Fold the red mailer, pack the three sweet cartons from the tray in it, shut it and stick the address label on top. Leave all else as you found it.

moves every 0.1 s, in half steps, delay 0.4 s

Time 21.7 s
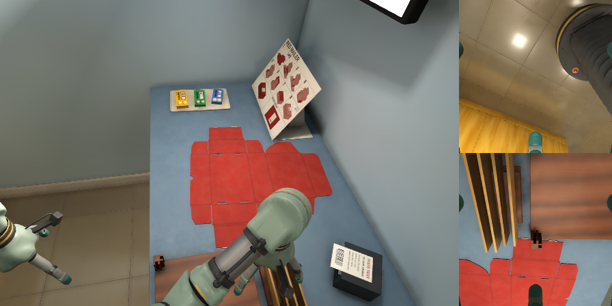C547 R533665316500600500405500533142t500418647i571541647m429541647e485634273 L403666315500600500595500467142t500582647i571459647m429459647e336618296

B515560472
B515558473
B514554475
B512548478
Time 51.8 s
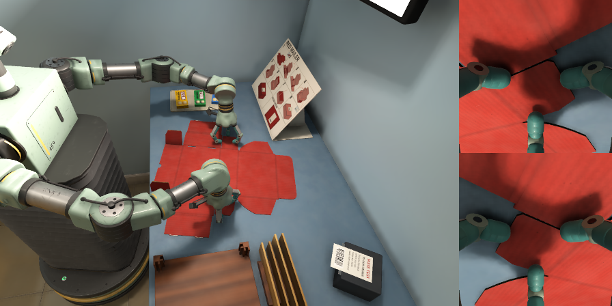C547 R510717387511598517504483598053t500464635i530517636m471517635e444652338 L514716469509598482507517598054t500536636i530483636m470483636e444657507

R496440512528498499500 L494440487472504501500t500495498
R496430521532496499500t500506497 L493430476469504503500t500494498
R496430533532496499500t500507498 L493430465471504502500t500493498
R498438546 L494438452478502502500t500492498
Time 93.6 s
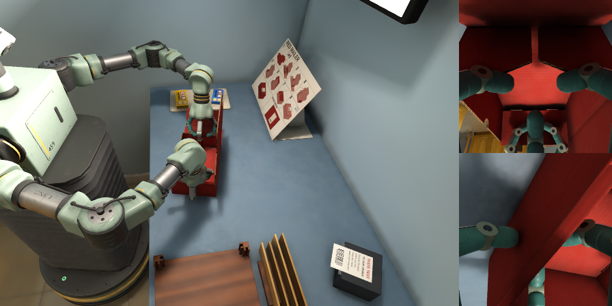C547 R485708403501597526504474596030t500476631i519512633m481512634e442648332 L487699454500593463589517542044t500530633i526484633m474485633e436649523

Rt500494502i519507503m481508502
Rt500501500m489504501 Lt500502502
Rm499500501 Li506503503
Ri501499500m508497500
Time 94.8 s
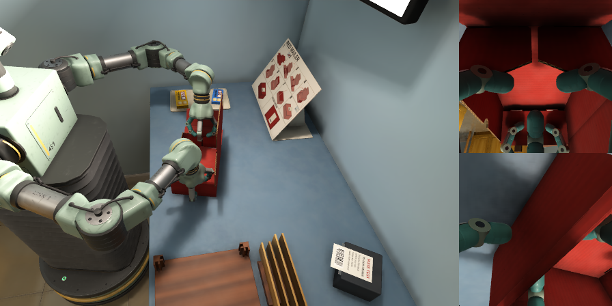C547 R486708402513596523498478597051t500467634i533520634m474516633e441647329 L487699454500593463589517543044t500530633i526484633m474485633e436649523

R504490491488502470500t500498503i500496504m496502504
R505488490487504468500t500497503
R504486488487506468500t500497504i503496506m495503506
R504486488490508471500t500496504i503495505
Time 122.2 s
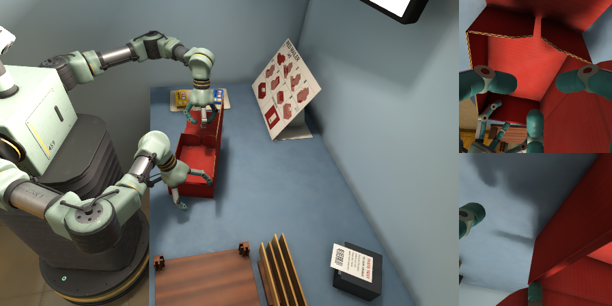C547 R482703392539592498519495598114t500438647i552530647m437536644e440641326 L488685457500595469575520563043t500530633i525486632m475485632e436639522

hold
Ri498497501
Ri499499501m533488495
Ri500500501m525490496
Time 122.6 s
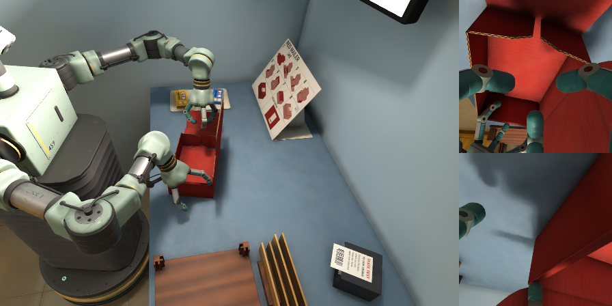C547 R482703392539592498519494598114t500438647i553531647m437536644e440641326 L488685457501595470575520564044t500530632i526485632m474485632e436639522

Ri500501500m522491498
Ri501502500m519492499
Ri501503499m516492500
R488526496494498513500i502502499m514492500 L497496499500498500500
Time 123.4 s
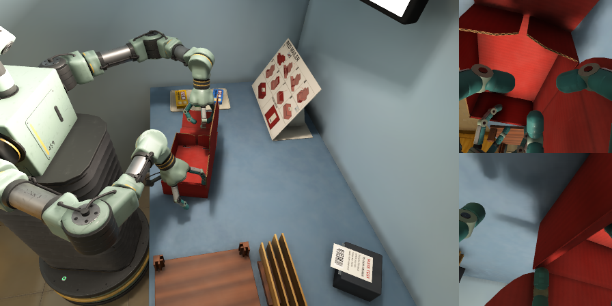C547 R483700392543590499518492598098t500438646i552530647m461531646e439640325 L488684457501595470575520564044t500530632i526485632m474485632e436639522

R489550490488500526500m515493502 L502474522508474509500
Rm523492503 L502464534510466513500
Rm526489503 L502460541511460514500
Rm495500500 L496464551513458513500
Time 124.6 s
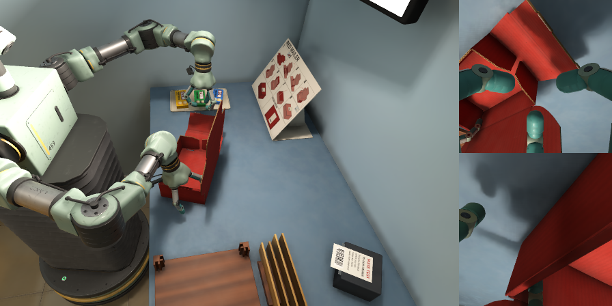C547 R479707391528596492517503598107t500438646i554531646m448530647e441641329 L488678480500599485528515595044t500530632i526485632m474485632e431631528

L500606519
L500620504504496500500
L500622496
L497602476502500499500
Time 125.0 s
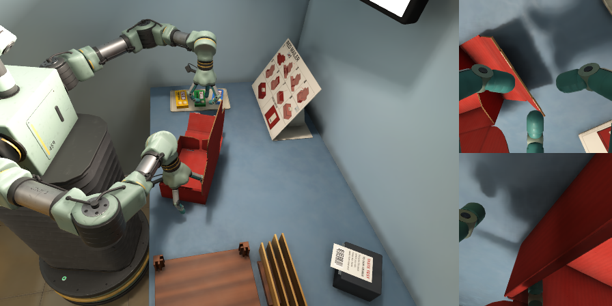C547 R479707391528596492517503598107t500438646i554531646m447531646e441641329 L489686493499600491509509599044t500530632i526485632m474485632e427634533

L499568449497500499500
L500526434495502499500
L499488437488500500500
L496460447486500499500
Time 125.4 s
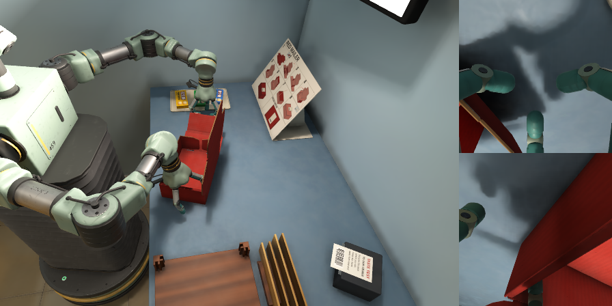C547 R480707391527596492517503598107t500438646i554531646m447531646e441641329 L489704494499600493507507599044t500530632i526485632m474485632e428643533

L493444446482500501500
L493444443484500500500
L496456444487500501500
L498470450489500502500
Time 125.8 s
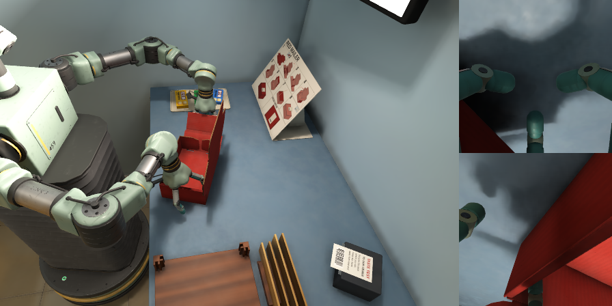C547 R480707391527596492517503598107t500438646i554531646m447531646e441641329 L489708483499599487507513599044t500530632i526485632m474485632e431648530

L499476452491500501500
L496480451489500502500
L495482449487500501500
L494484448484500500500t500502501i503498501m498499501
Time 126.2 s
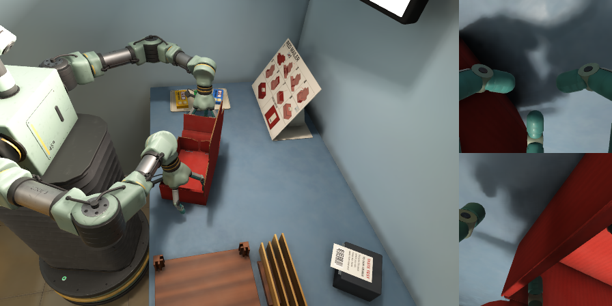C547 R480707391528596492517503598107t500438646i554531646m447531646e441641329 L489701475499598480507520598044t500530632i526485632m474485632e432647529

L495484449484500500500
L495486454484500500500t500504503i505496504m496498503
L495488456485500502500i505496504
L496494458488500500500t500504504i506496506m496498504
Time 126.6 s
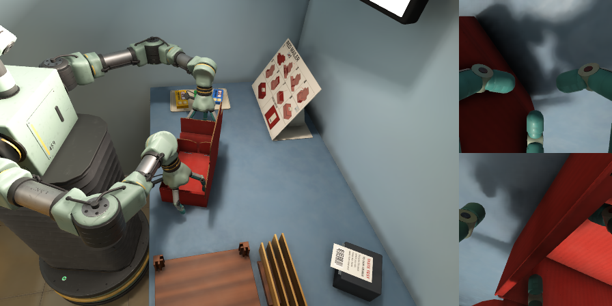C547 R480707391527596492517503598107t500438646i554531646m447531646e441641329 L488698467498596473507527596044t500530633i526485632m474485632e434647526

L496502458i504497504
L495512465500500500500t500502501
L495526477504500500500i500500501
L497534490511500498500t500499498i497502497m501501498
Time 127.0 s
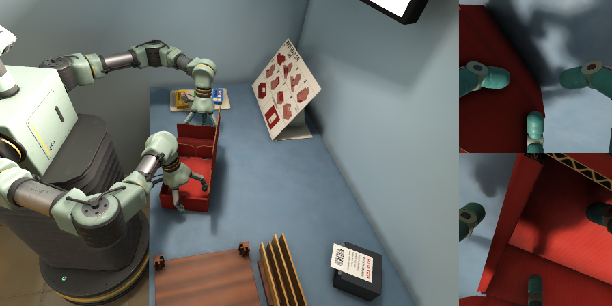C547 R480707391527596492517503598107t500438646i554531646m447531646e441641329 L488696458497593464507537593055t500534636i532481637m470483636e435650524

L499538498515500498500i496502497m502501498
L499536503518500499500t500497496i494503494m503502496
L498534508518500499500t500495499i493504499m506503498
L498526508513500499500t500489496i486508495m514508494
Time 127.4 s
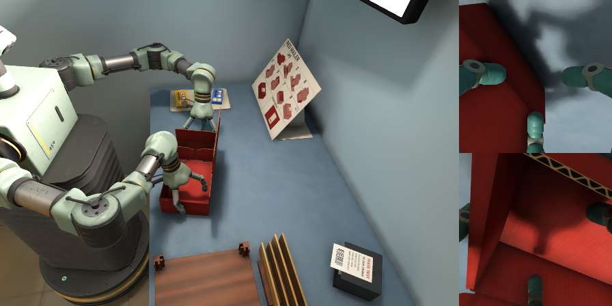C547 R480707391527596492517503598107t500438646i554531646m447531646e441641329 L487699454497593464507536593059t500536637i534480639m468482637e437651522

L499514505509500499500t500484493i480512491m520511490
L498504501t500488493i484509488m515508490
Lt500509503i510495501m489493503
Lt500513505m480488508
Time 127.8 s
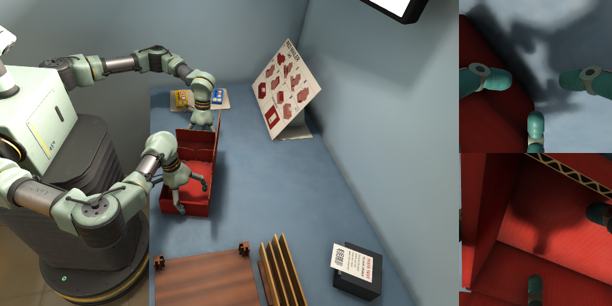C547 R480707391527596492517503598107t500438646i554531646m447531646e441641329 L488706455498596473507527596047t500532634i527484635m473485634e438652520

Lm477486508
Li507496502m484490503
Lm491494501
L495496499
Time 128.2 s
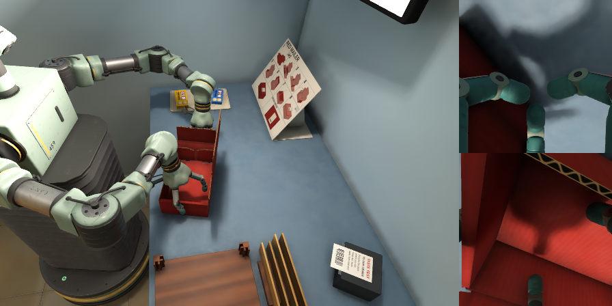C547 R480707391527596492517503598107t500438646i554531646m447531646e441641329 L488707455498597476507524597027t500525631i517490629m482490629e438652519

Lm500499501
Lm503501500
Lm505502500
Lm506503499
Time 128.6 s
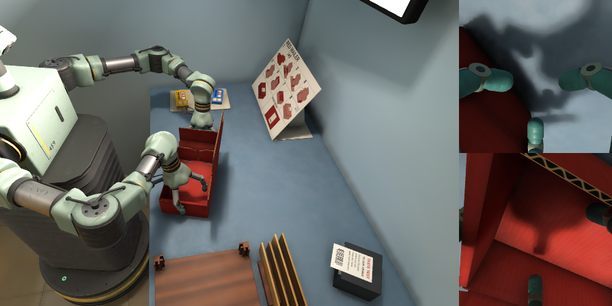C547 R480707391527596492517503598108t500438646i554531646m447531646e441641329 L488707455498597476507524597056t500532633i528484633m463479634e438652519

Lm506503499
R499496498501500502500t500502500i497499500m502499500 Lm505503499
R501490490502498508500t500503500 Li500499501
R501484483504498514500t500504500i496498500m504498500
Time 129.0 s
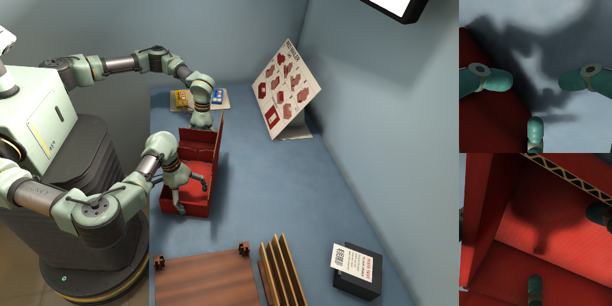C547 R480707391528596492517503598108t500438646i554531646m447531646e441641329 L487707455498597476507524597053t500532633i528484633m466480635e438652519

R502484480507496519500t500506501i495497501m505497501
R500488484508496521500t500513500i485491500m515491500
R499494487508494521500t500524498i472483496m529483496
R497494488508496521500t500527496i469482493m531482493
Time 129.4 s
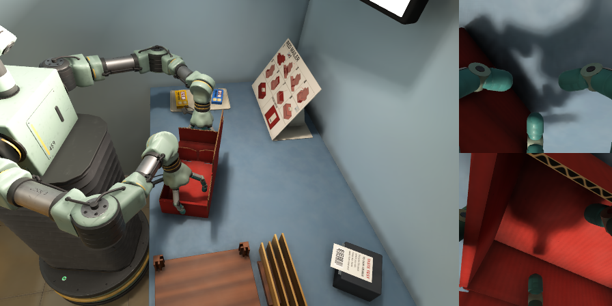C547 R480707390524597493516503599103t500440646i551530646m449530646e441640328 L487707455498597476508524597050t500532633i528484633m471483634e438652519

R498494489508496521500t500520496
R497494490508496521500t500490501i515509503m485509503
R498496492508494521500t500481502i522513505m478513505
R498496492508494521500t500489501i508505496m491505496
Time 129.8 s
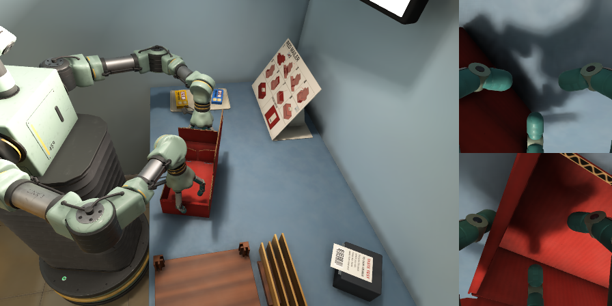C547 R480705387512599499513500599051t500461646i527515644m474515644e440641326 L487707455498597476508524597050t500532633i528484634m471483634e438652519

R499496491t500507493i500500493m500500493
R498496492502498508500t500503500i499499500m501499500
R497500490t500502500i505503504m495503504
R498502492t500503499i502501501m498501501 Lm501501500
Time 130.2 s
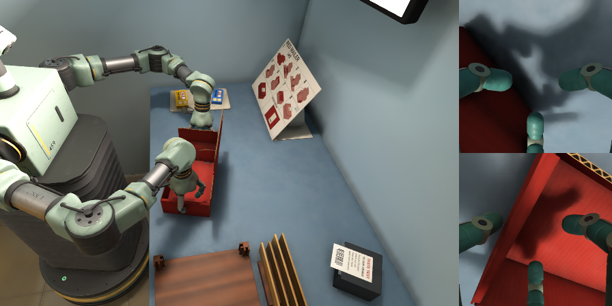C547 R479705386499600504511496599072t500452646i536521645m464521645e440641326 L487707455498597476507524597049t500532633i528484634m471483634e438652519

R498506492
R498506492t500504497i497498495m503498495
R496506493t500503500i497498500m503498500
R495506491t500509500i489494499m511494499 Li500500499
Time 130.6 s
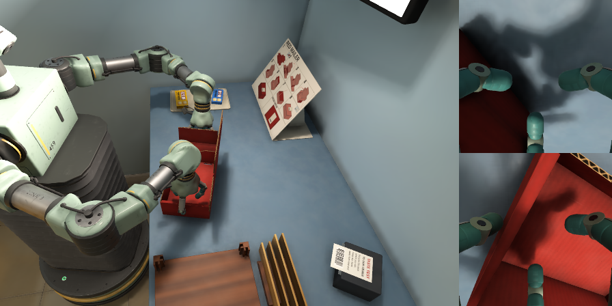C547 R479705385496600505510496599068t500456645i536521644m464521644e440641325 L487707455498597476507524597049t500532633i528484634m471483634e438652519

R495506491t500519493i478488491m522488491
R497506490t500522489i475486486m525486486
R498506492t500522487i477486483m523486483
R499504494i486492489m514492489 Lm500499500
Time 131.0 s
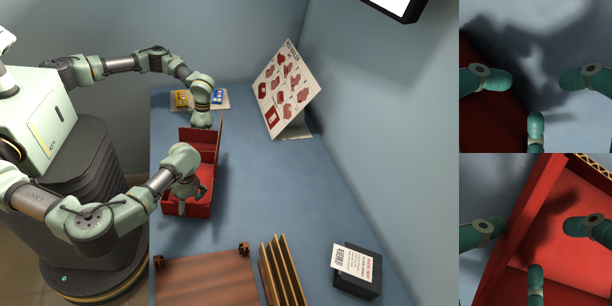C547 R479707383496600505510496599057t500463642i531518642m469518642e439642324 L487707455498597476508524597049t500532633i528484633m472484633e438652519

R497504495t500505497i498498497m502498497
R496502493t500494500i514508504m485508504
R496500493t500489499i515508504
R498498492t500496500i509505505m491504505
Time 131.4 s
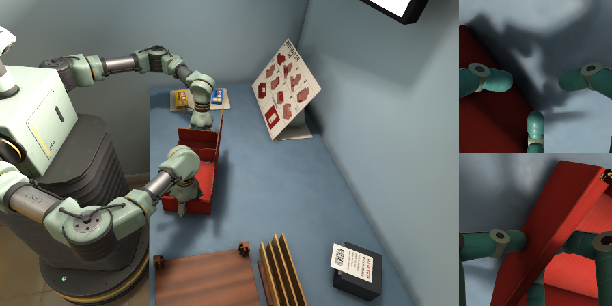C547 R479708382496600505510496599007t500483633i508505629m493505629e439643323 L487707455498597476508524597048t500532633i528484633m472484633e438652519

R498500492t500498500i504502502m496502502
R497500490t500495500i498499501m502499501
R498500492t500503500i498499500m502499500 Lm499500500
R498500492t500507498i496498498m504498498 L497494499t500499500i499500500
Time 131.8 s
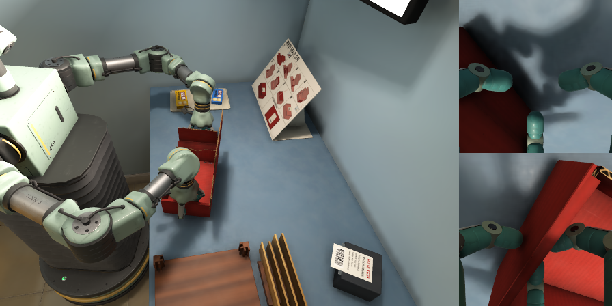C547 R479709381496600505510496599031t500475633i519511632m480511632e438644322 L487707455498597476507524597049t500532633i528484633m472484633e438652519

Rt500515494i489494492m511494492 L496476505506502499500t500497499i495503498m504502498
R497500495t500500499i496498500m505498500 L494458509511506498500t500493497i490506495m510505495
Rt500496501i498499502m502499502 L492454495t500489495i486508492m515508492
Ri504502504m501499504 L493464476500504500500i489506495
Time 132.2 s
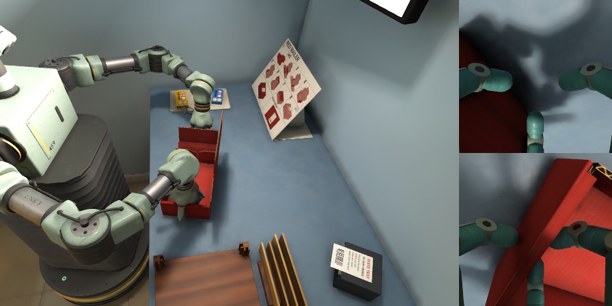C547 R478709380496600505510496599028t500475633i518510633m482510633e438644321 L487707455498597476507524597049t500532633i528484633m472484633e438652519

Rt500503500i498498499m503498499 L494474459494502501500t500505502i507496504m493496504
Rt500513494i486492490m513492489 L497478453491500501500m487492507
Rt500502500i498499500m501499500 L496480451489500502500m485491507
Rt500507497i493496495m508495495 L494482448485500502500m489494504
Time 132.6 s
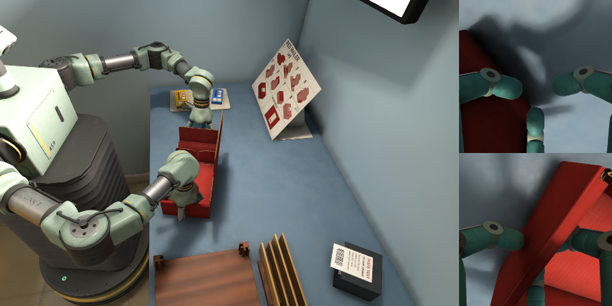C547 R478709379496600505510496599018t500478632i513508632m487508632e438644321 L487702456498598480510520597026t500523630i517490627m483490628e439648519

Rt500513492i487492488m515491487 L493484450482500501500t500503501i503498501m491495502
Rt500518487i482489481m520488480 L493484453482500501500t500504503i504497504m492495504
Rt500516489i484490485m517489483 L492488456484500500500t500503502i504497504
Rt500517489m517488484 L493492458487500501500t500502502i504498504m495495504
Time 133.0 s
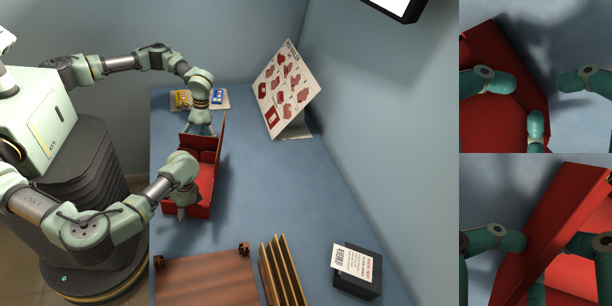C547 R478710379496600505510496599008t500482632i508505630m493505630e438644321 L486698447497596474510527596046t500530633i526485632m471484634e441648515

Rt500516490i485490487m516489485 L493500458t500502502i503498503m497494504
Rt500514491i487491488m514490487 L494510459i503498503m498494504
Rt500513492i489493490m513491489 L496524470503502501500i502498502m500495503
Rt500511493i491494492m511493491 L496536482507502500500t500500499i500499500m503497500
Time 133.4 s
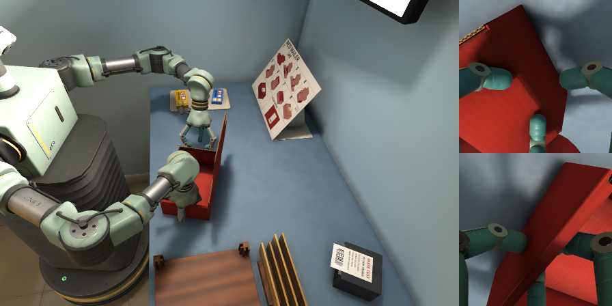C547 R478710379496600505510496599005t500483632i507505629m495504630e438644321 L485696439496593464509536593055t500534635i530483636m465483636e442650513

Rt500510494i492495493m509494492 L497544495513500499500t500499499m504499499
Rt500509495i493495495m508494494 L498544504518500499500t500498497i497501496m506504496
Ri494496495m507495494 L498542508520500497500t500497499i497503499m505505499
Rt500508495 L498538513518500499500t500492498i489508496m513510496
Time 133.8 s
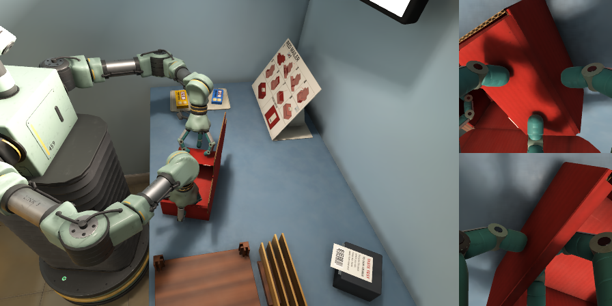C547 R478709379496600505510496599005t500483632i507505630m495504630e438644321 L485698433496593464510536593060t500535637i531482637m464478639e443652509

Ri495496496m506495495 Lt500486495i481512492m520514492
Rt500507496 L499514510t500485493i479513489m522515488
L500504507503500498500t500506500i506498500m494499498
Lt500512503i515493503m485494501
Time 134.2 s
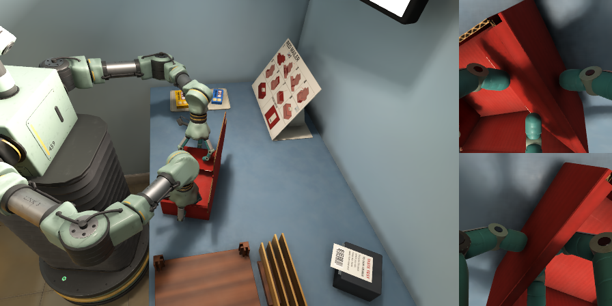C547 R478709379496600505510496599005t500483632i507505630m495504630e438644321 L485704434497596472510528595052t500533635i529482635m470480637e444653507

Lt500513503i520491505m480492503
Lt500504501i515494503m486495502
Ri496496496 Li509496501m491498501
hold
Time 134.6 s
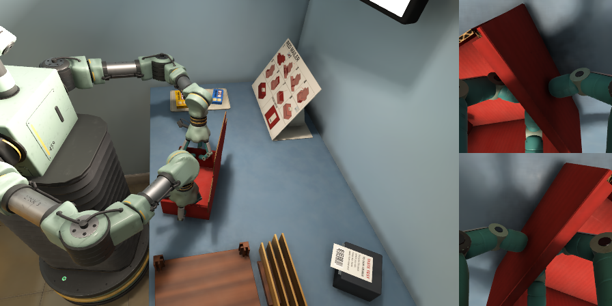C547 R478709379496600505510496599005t500483632i507505630m495505630e438644321 L485707435497597475510525596037t500529633i521487631m479486631e445653506

Lt500499500i498501500m498502501
Li494503500m500503501
L500498500501502495500i493503500m501504501
L503498501502506480500i494503499m502504500
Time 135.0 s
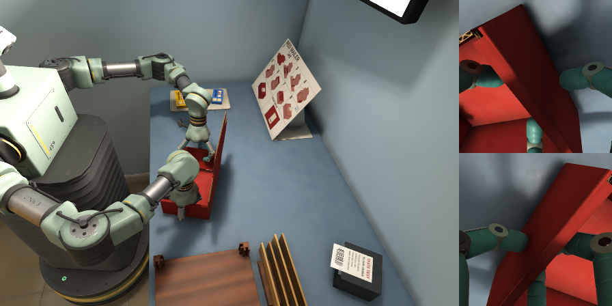C547 R478709379496600505510496599005t500483632i507505630m495505630e438644321 L485707435498597476511524596059t500533634i535481634m467480633e444653506

Ri495496496 L505496501504510467500i495503499m503504500
L508494505503514458500m504504500
L508492505503514458500t500503503i499503503m501499503
L505490504503510463500i500503503m501498503
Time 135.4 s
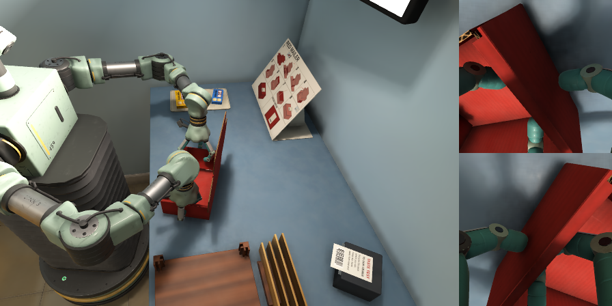C547 R478709379496600505510496599005t500483632i507505630m495505630e438644321 L485707435501597476513523596054t500532634i530482634m467482634e444653507

L503490505505506466500t500502502i501503503
L503490505506502468500i501503502
L504490507507502465500t500503504i504502505m498498504
L505490509508500463500t500502503
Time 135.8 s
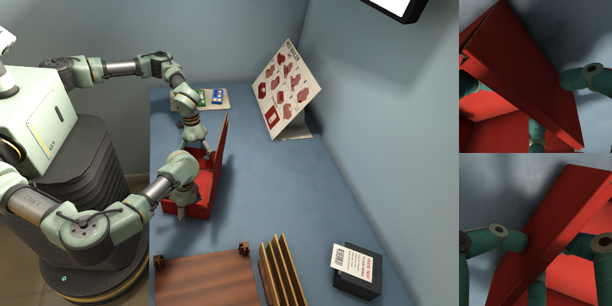C547 R478709379496600505510496599006t500483632i507506630m495505630e438644321 L487706436522595477525518595054t500535636i529481636m469483636e442653512

L504488507508498460500t500505505i506503507m495497506
L504486507506496464500t500503504i506503506
L503482505505492469500t500505506i508502507m495498506
L501484506503488477500t500504505i506502505
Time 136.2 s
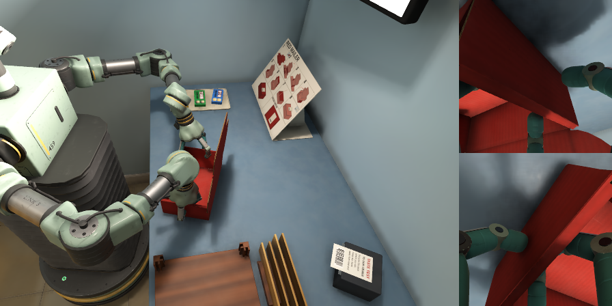C547 R478709379496600505510496599006t500484632i507506630m495505630e438644321 L489704437539590480528509596060t500537639i532479641m468481639e441653514

L500484507502484485500t500506503i506501503m496498503
L499488510499480491500i504501501
L500492512497476495500t500505500i505501499m496497500
L498494513493474500500t500504500i504501498e503500493
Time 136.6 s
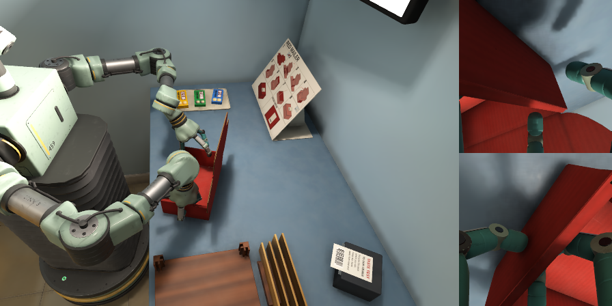C547 R478709379496600505510496599006t500483632i507506630m495505630e438644321 L490701438555582483526502597071t500542645i540478648m462478645e440653515

L498496513489472502500t500504500i503501498m496498500e502500496
L497498514486472504500i502502498e500502500
L497500511488476503500i500503498
L498498508i498504498
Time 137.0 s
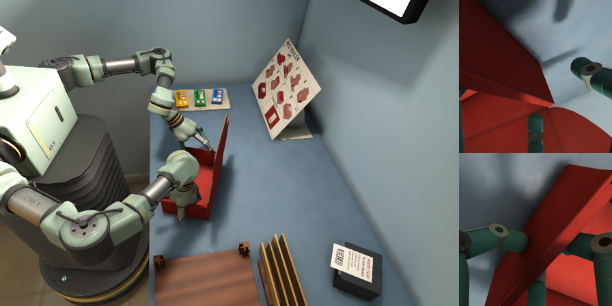C547 R478709379496600505510496599006t500483632i507506630m495505630e438644321 L491700440561579490512503599084t500549647i546474649m458476647e441652514

Li497505499
Li496505499
Li495505500
Li494506500
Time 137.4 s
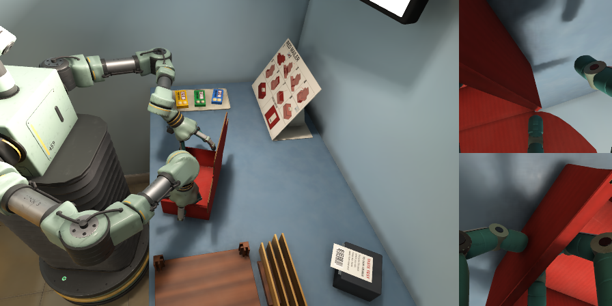C547 R478709379496600505510496599006t500484632i507506630m495505630e438644321 L490700442560579493497510599089t500551647i549473647m456475647e441652514

Li494506500
L498502501501504506500i494506500
L498506501501508513500
L499512503502512522500i495505500
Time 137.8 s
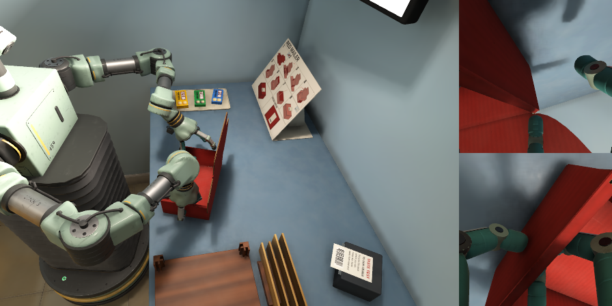C547 R478709379496600505510496599006t500484632i507506630m495505630e438644321 L490700442560579494497510599088t500551647i548473646m456475647e441652514

L499514505503514528500i495505500
L498516508505514527500
L496522512508516525500m503501500
L497526511510514520500
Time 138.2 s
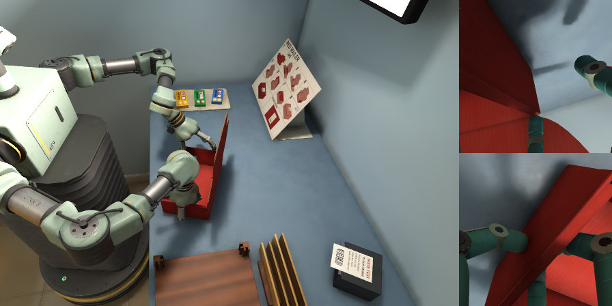C547 R478709379496600505510496599006t500484632i507506630m495505630e438644321 L490701442557582493498510599086t500551647i545475646m456475647e441652514

Rt500508496i494495496m507494495 L497530511510512517500i500505499m509503501
L496530509508506516500m513504502
L492530507506500517500i502507500m516506503
Rt500506496i495494496m506493495 L492532507506494517500m520507503
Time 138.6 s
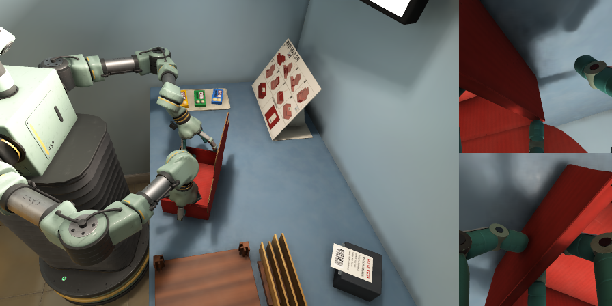C547 R478709379496600505510496599006t500484632i507506630m495505631e438644321 L490702442545589490507508599091t500551647i540473647m447472645e441652515

Rt500505497i496495497m505494496 L490534506504492518500i503507500m523509502
Ri497495497 Li504508500m525511502
Rt500504497i497496498m504495497 L492534507505496516500i505508500m528513502
Ri498496498 Li505507500m530515501
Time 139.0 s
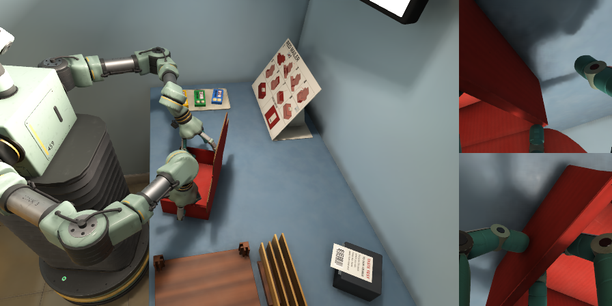C547 R478709379496600505510496599006t500485632i507507631m495506631e438644321 L490703442543590489509508599094t500551647i540472646m443469645e441652515

Rm503495497 Li506506499m533516500
Lm535517499
Rt500504498m503495498 Lm537518499
L493532511i504505500m538519498
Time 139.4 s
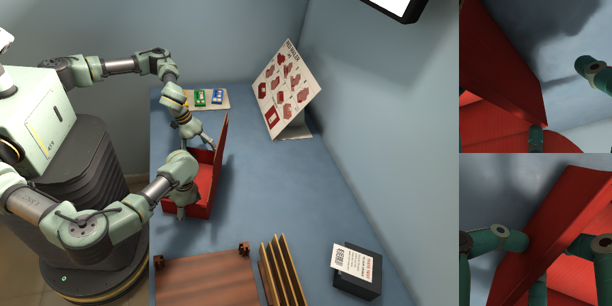C547 R478709379496600505510496599006t500485633i507507631m495506631e438644321 L490703442542590489506509599094t500551647i541475647m444468645e441652514

L493532516509500515500m540520497
Rt500503498 L494534518510502517500i503504500m541521496
Ri498496499 L493538519511502519500i502504500m542523495
Ri499496499m502496498 L490540518511500522500i501505500m542523494
L487544517509496523500i500505500m542524493
L486548516507492524500i499506500
